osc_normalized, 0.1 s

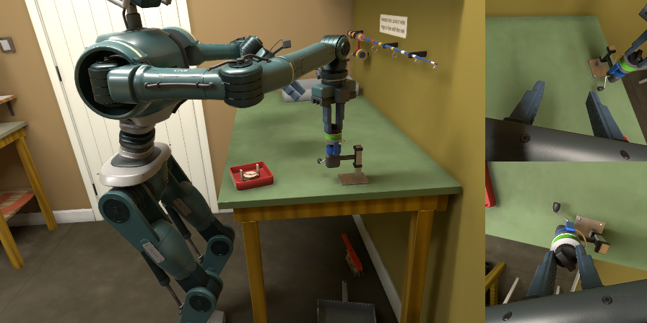R 558 -45 169, -1 1 -100, 83 55 0, 27. L 464 137 223, 68 -19 -71, -26 -96 0, 57. Base. Camera 483 -991 503, -18 90 -41, 98 15 -10

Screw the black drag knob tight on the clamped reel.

[0.000, 0.000, 0.000, 0.000, 0.000, -0.081, 0.66, 0.000, 0.000, 0.000, 0.000, 0.000, 0.000, -0.04, 0.000, 0.000, 0.000]
